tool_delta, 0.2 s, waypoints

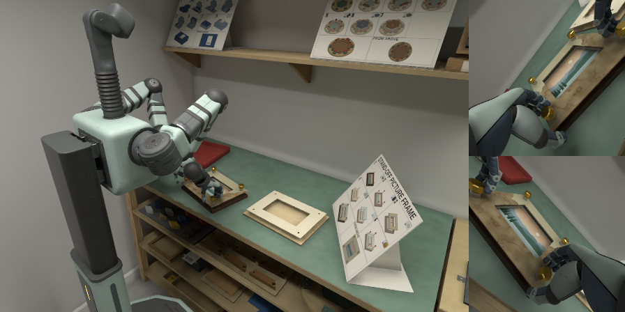R -105 690 1032, -5 100 5, 70 0 71, 47, tips 13 8 104, 18 70 105, 4 66 104, -10 71 102. L -241 690 1184, 4 100 -4, -79 1 -62, 53, tips 12 -8 104, 18 -72 105, 3 -75 106, -11 -71 102. Base. Camera 1617, 0 43 90, 100 1 0

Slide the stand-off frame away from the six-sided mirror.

R492500499501500490501t500500500i500500500m499501500r500500500 L511517500500500490485t500501500i500503500m501506500r500500500 B500500500
